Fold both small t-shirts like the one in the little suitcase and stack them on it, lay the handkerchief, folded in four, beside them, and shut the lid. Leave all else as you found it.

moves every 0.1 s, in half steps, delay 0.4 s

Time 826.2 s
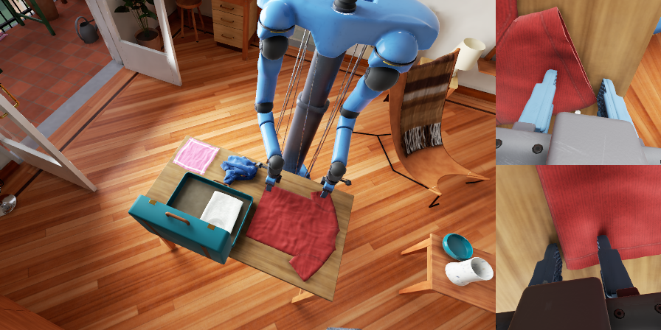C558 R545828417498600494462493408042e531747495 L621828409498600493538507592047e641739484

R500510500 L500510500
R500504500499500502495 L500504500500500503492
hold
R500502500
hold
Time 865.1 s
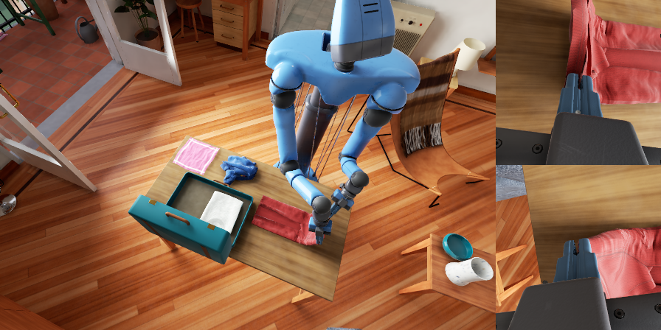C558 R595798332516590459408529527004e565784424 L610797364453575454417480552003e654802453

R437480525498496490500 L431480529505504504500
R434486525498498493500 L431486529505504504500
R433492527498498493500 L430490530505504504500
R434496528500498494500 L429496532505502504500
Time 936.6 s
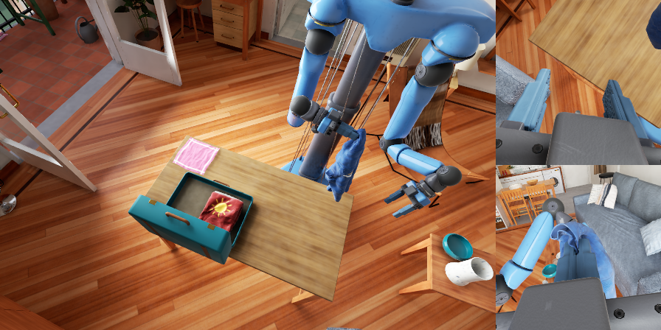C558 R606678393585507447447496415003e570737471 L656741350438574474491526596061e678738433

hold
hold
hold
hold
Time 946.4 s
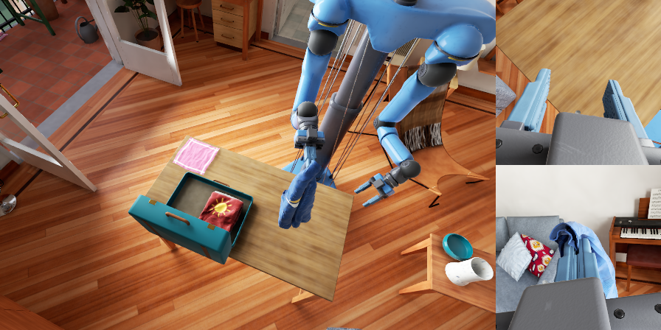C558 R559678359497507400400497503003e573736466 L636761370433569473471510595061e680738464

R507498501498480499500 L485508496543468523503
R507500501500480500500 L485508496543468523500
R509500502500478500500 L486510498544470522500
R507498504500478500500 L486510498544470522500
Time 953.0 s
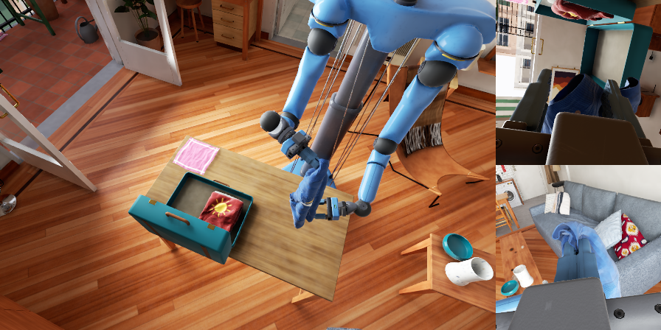C558 R567678361568507427426500432003e557729454 L582781365404527507492500400058e670737429

L484508500
L492506501
hold
hold
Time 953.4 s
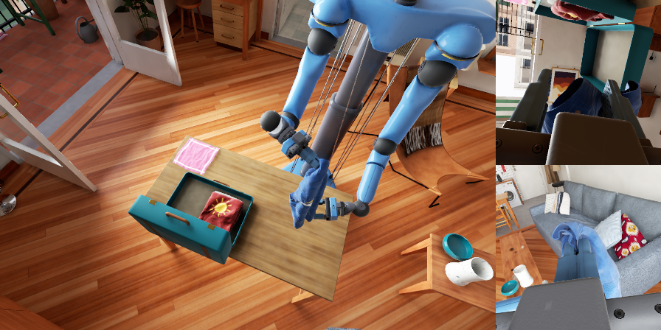C558 R567678361568507427426500432003e557729454 L580782365404527507493500400058e669736428

L502498501500500500489
hold
hold
hold
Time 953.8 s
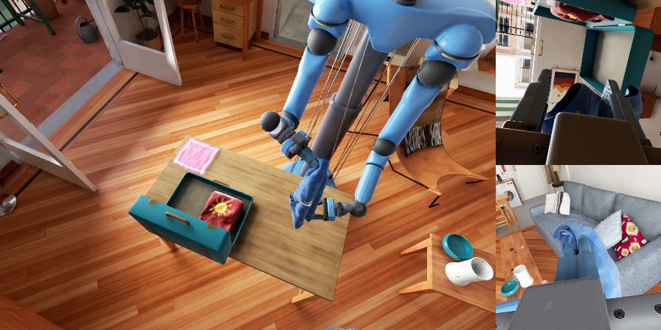C558 R567678361568507427426500432003e557729454 L579783365404527507492500400058e668736426

hold
hold
hold
hold
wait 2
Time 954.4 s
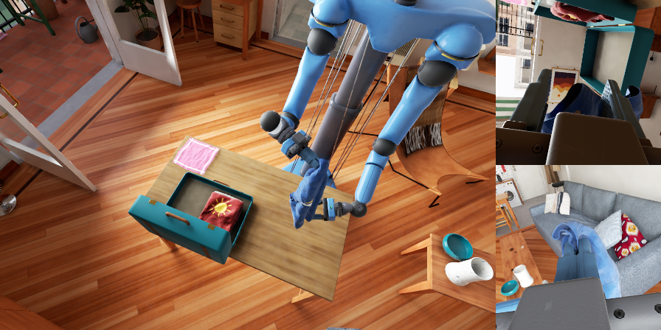C558 R567678361568507427426500432003e557729454 L579783365404527507492500400058e668736427

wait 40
L500500500500500500490
hold
hold
hold
hold
L500498500500500500497
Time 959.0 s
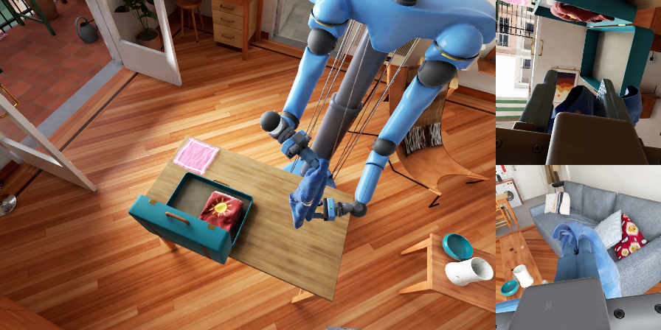C558 R567678361568507427426500432003e557729454 L579783365404527507492500400047e668736426

hold
hold
L500500500500500500490
hold
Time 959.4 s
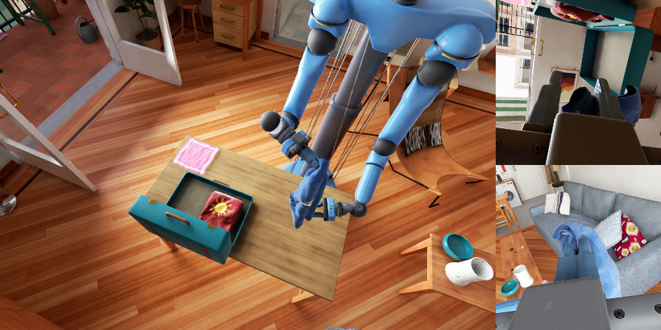C558 R567678361568507427426500432003e557729454 L579783365404527507492500400034e668736426

hold
hold
L500498503500500500490
hold
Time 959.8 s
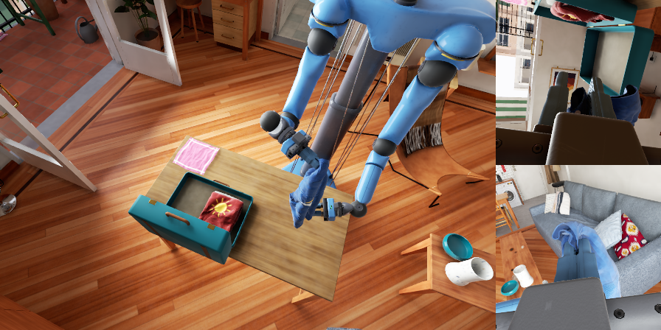C558 R567678361568507427426500432003e557729454 L579783365404527507492500400024e668736426

L500500500500500500497
hold
hold
L502500501500500500495
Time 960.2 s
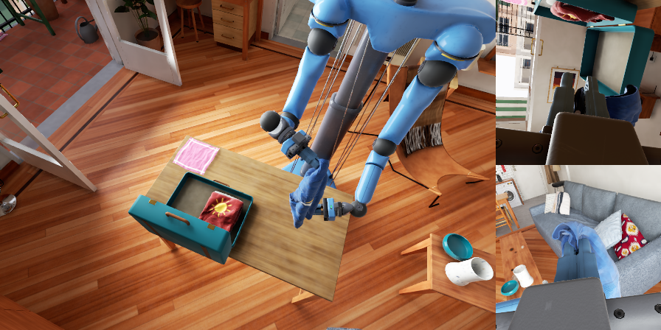C558 R567678361568507427426500432003e557729454 L579783365404527507492500400014e668736427

L502500501500500500495
hold
L500498500
hold
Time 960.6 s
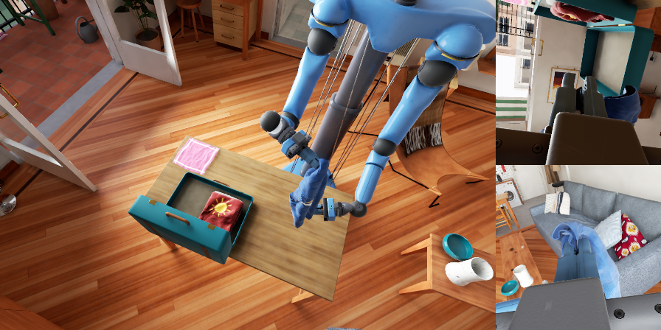C558 R567678361568507427426500432003e557729454 L579783365404527507492500400008e668736426

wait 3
R493518505502502501500 L507476495491496498500
R485536511505504504500 L513450490484492497500
R483540514505504504500 L518442491481492497500
R483538514505504504500 L518442491480492499500
R483540511505504504500 L516442490482492500500
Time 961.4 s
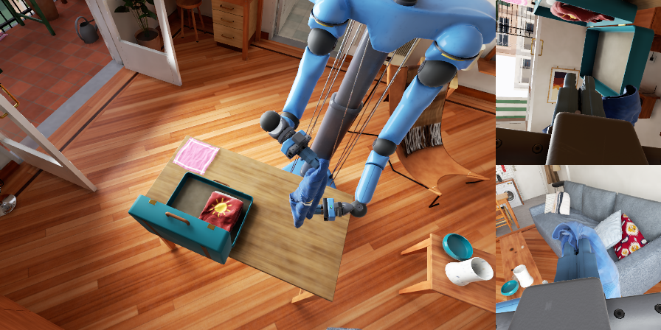C558 R567678361568507427426500432003e557729454 L579783365404527507492500400007e668736427

R482542509506504505500 L515442489483492499500
R482542509506504505500 L515444489483490499500
R481542510505504504500 L516444490483490499500
R483540511505504504500 L517442489481492497500
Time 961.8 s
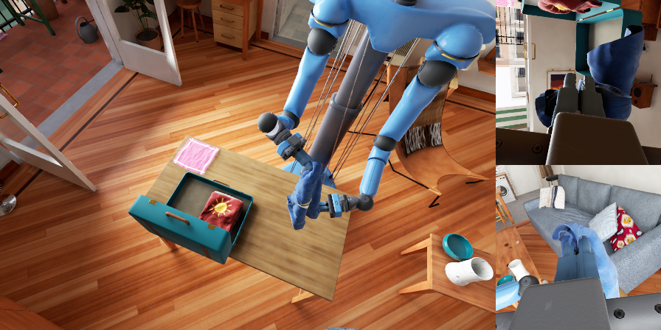C558 R563687364565511425424500435003e559732459 L582771362405530498498486401007e672738434

R483540511506504505500 L516442490481492497500
R483540511506504505500 L516442490482492500500
R483540511505504504500 L516442490482492500500
R485542511505506504500 L515442489481492497500
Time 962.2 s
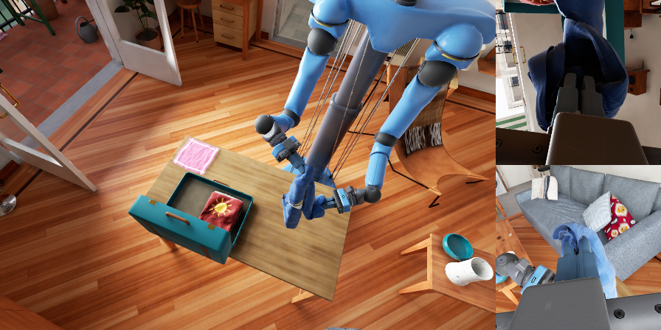C558 R559696366562516423422500437003e560734463 L586758360406530487505473404007e675739440

R488540508505506504500 L513442490481492497500
R495540506506504505500 L509442492478492495500
R499542504507502504500 L506442492478492492500
R504542501507502504500 L504442493478492492500
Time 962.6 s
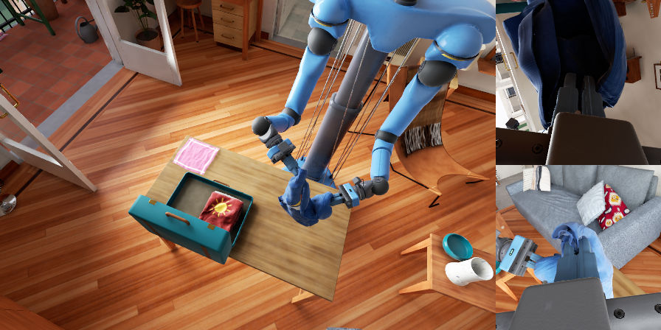C558 R555705368559521422420500440003e562735467 L589746358407529477510459409007e677739443

R507540501506504505500 L502440494476492491500
R507540501506504505500 L500440494476492491500
R506542500506502505500 L501440493476492491500
R507542501507502504500 L502440494476492491500
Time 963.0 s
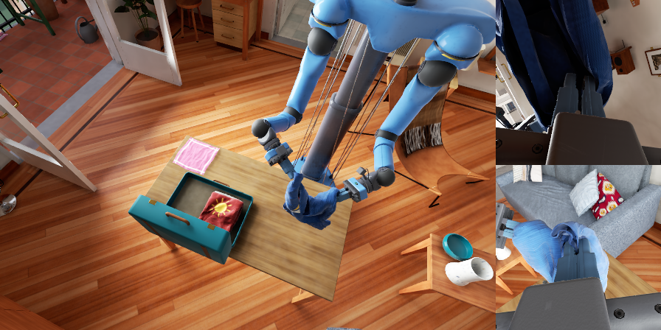C558 R553715370556527421418500442003e565736471 L592733355410528467513445417007e677739444

R507540501507504504500 L502440494478492492500
R507540501506504505500 L501442496478492492500
R506542500506504505500 L501440496476492491500
R507542501507502504500 L502438494476492491500
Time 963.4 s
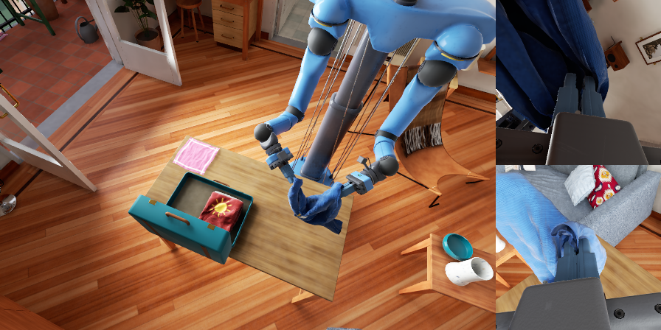C558 R555724369553533421417500444003e568737474 L592719354415528456514430430007e676739443

R507542501507502504500 L502440494476492491500
R506540500506504505500 L501440496478492489500
R507540501506504505500 L501440496478492489500
R507542501507504504500 L502440494476492491500
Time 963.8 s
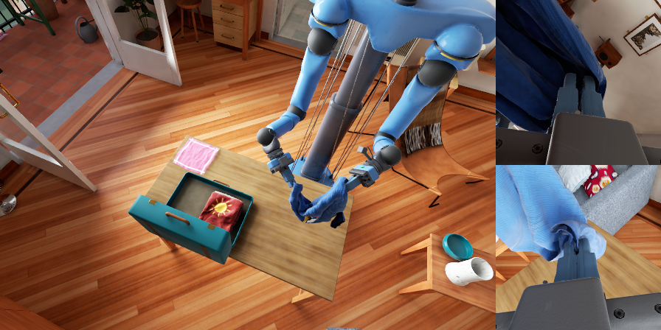C558 R556734369549538422415500447003e570738477 L592706353420525446512418444007e673739439

R506542502507502504500 L502438494476492491500
R506540502506502505500 L501438496478492492500
R506538500506504505540 L501444496478492492500
R503522500505502504540 L501466498
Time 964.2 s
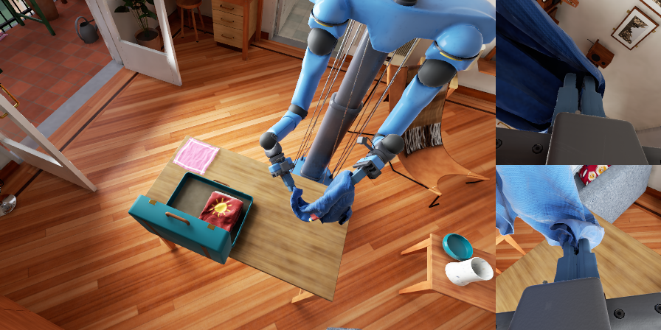C558 R558743369546544423414500448003e573738479 L593693351425521437508409460007e669738434

R502506501502500501540 L500488500496498499500
R502500501500500500540
R502500501500500500539
hold
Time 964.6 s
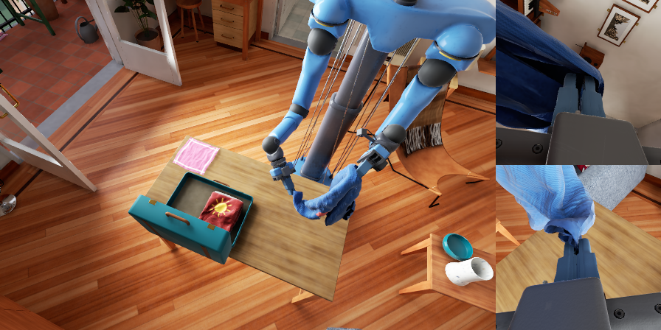C558 R559752369543549425413500450003e574739481 L593680350430514430504403477007e663736429

hold
hold
R499500502500500500521
R494498510
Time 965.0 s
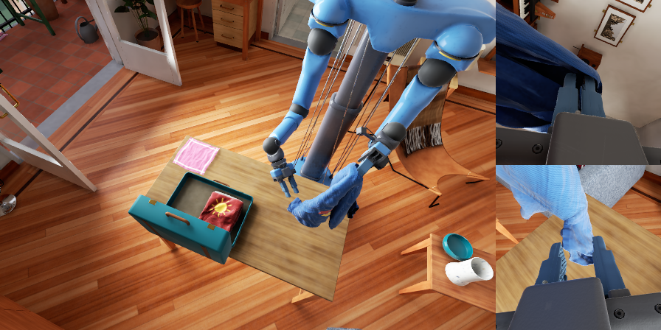C558 R559753370543550425413500450039e574739481 L593678350431513429503402478007e662735428

R486500522
R484504541504502501500
R482508555506502502500
R481510563507502504500
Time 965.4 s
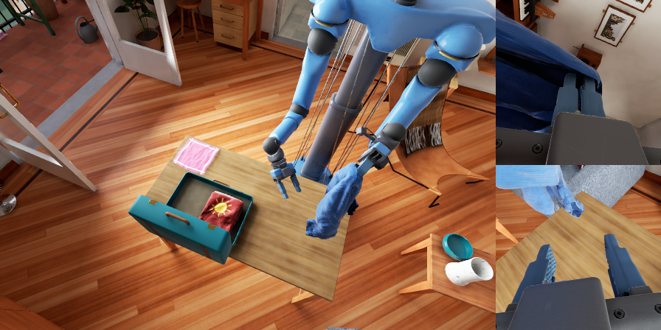C558 R559753370543550425413500450064e574739481 L593678350431513429503402478007e663735428

R481510565509502505500
R483510564509502505500
R481512563507502504500
R481512563507502504500
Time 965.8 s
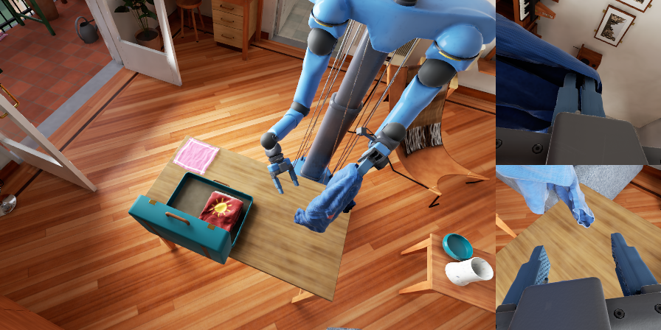C558 R556754378542552426413500451071e577739486 L593678350431513429503402478007e663735428

R482510558507502504500
R490506536
R497500510502500501500
R500500500
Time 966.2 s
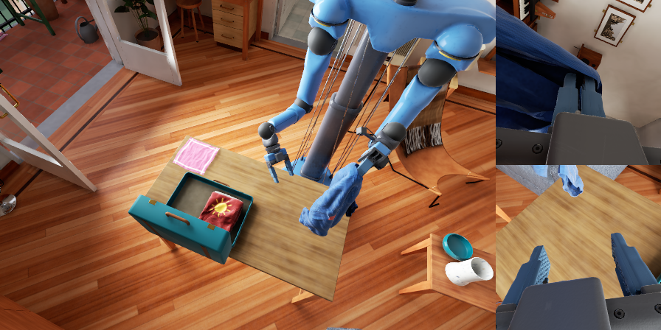C558 R552757393539558428412500453071e582739492 L593678350431513429503402478007e663735428

hold
hold
hold
hold
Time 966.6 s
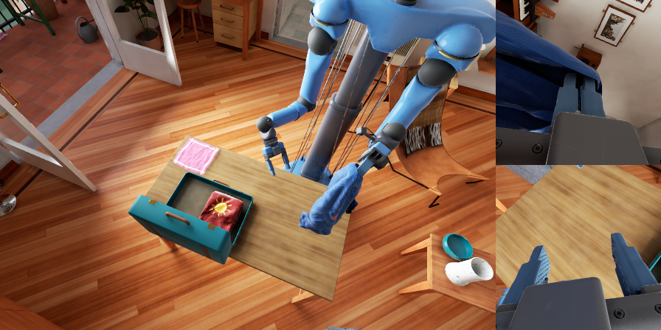C558 R549758401537561430411500454071e585739495 L593678350431513429503402478007e663735428

hold
hold
hold
hold
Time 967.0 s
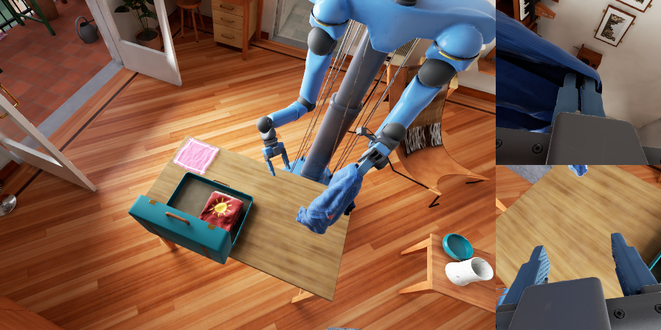C558 R549758401537561430411500453071e585739495 L593678350431513429503402478007e663735428

hold
hold
hold
hold
